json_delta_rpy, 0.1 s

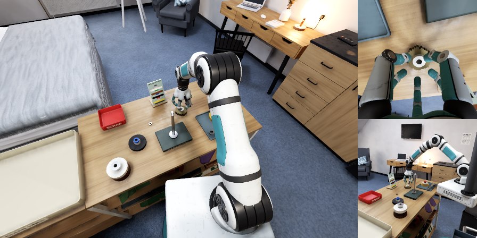R 670 97 75, 0 0 -100, 71 71 0, 54, tips 0 -35 147, 33 -10 146, 21 28 147, -20 28 146, -33 -11 146. Base. Head -5 54. Camera 17 181 821, 59 -6 -81, -9 -100 0

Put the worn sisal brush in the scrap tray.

{}
